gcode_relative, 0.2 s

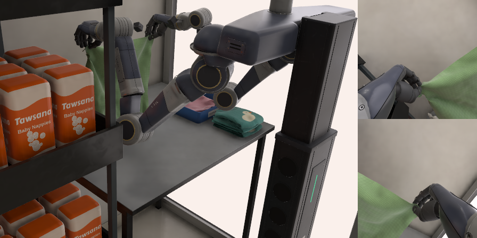R 605 -36 1153, 54 17 -82, 83 1 55, 0, tips 16 43 123, 22 57 126, 4 55 124, -12 52 122, -28 54 109. L 604 242 1162, 56 -6 -83, -82 8 -56, 0, tips 15 -45 121, 21 -58 125, 4 -56 124, -13 -53 122, -28 -55 109. Base. Camera -556 1014 1560, 61 -66 -44, -71 -70 6

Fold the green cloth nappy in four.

T1 G91 G1 X17.6 Y-4.4 Z-3.1 A-1.2 B-0.2 C-0.7 S0.0
T2 G91 G1 X18.2 Y-5.0 Z-4.8
